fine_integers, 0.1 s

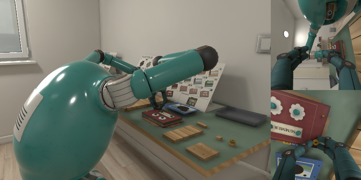R 410 -61 44, 0 1 -100, -27 96 1, 10, tips 0 -16 145, 12 12 147, -12 10 146. L 413 131 174, -55 -83 3, 6 -8 -100, 39, tips 0 29 146, 12 -28 146, -12 -28 147. Base. Camera -255 -822 378, 55 80 -24, 83 -56 0
40967,-6107,4361,-4290,31109,220,1027,0,-1647,14473,1152,1186,14669,-1151,996,14607,41320,13128,17430,-6515,-18594,19713,3914,0,2867,14551,1151,-2754,14626,-1152,-2760,14681,0,0,0

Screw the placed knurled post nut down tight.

40974,-6109,4523,-6517,30642,211,1619,0,-1994,14473,1151,1535,14666,-1152,1347,14606,41312,13130,17435,-6493,-18576,19718,3886,0,2909,14546,1151,-2764,14619,-1151,-2770,14675,-6,1,-1
